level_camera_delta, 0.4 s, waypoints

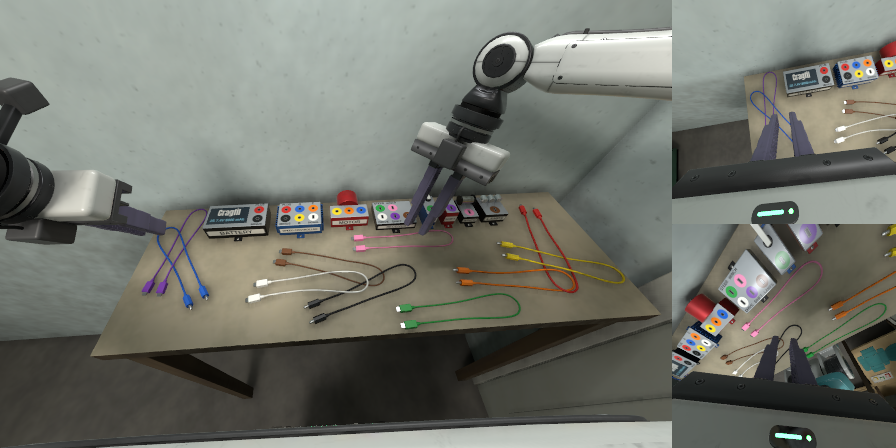R 155 352 300, -25 94 -25, 69 0 -72, 21. L -304 305 251, -2 88 47, 100 1 4, 21. Base. Head -2 50. Camera 1339, 0 76 65, 100 0 0

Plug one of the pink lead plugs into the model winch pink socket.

R459521508480537531500 B500500500
